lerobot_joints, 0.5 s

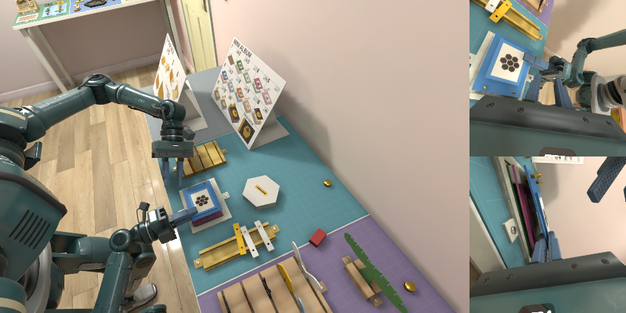R joints 4 14 -61 111 105 64 -18, 427 -25 42, 100 0 0, 0 12 99, 5. L joints 76 43 -82 99 -54 68 -34, 403 46 122, -34 -70 -63, -89 1 46, 26. Torso joints 357. Base. Camera 434 -433 711, 22 62 -75, 91 -40 -7
{"right_j1.pos": 4.0, "right_j2.pos": 14.5, "right_j3.pos": -60.7, "right_j4.pos": 110.9, "right_j5.pos": 105.4, "right_j6.pos": 63.6, "right_j7.pos": -17.9, "right_grip.pos": 5, "left_j1.pos": 75.8, "left_j2.pos": 42.9, "left_j3.pos": -81.6, "left_j4.pos": 98.6, "left_j5.pos": -53.5, "left_j6.pos": 67.8, "left_j7.pos": -34.3, "left_grip.pos": 24, "t1.pos": 357.0, "forward.pos": 0.0, "left.pos": 0.0, "turn_left.pos": 0.0}

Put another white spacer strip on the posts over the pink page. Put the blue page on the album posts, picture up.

{"right_j1.pos": 3.8, "right_j2.pos": 14.5, "right_j3.pos": -60.8, "right_j4.pos": 110.1, "right_j5.pos": 104.9, "right_j6.pos": 63.4, "right_j7.pos": -17.1, "right_grip.pos": 14, "left_j1.pos": 75.8, "left_j2.pos": 42.9, "left_j3.pos": -81.6, "left_j4.pos": 98.6, "left_j5.pos": -53.5, "left_j6.pos": 67.8, "left_j7.pos": -34.3, "left_grip.pos": 24, "t1.pos": 357.0, "forward.pos": -0.1, "left.pos": 0.0, "turn_left.pos": 0.0}
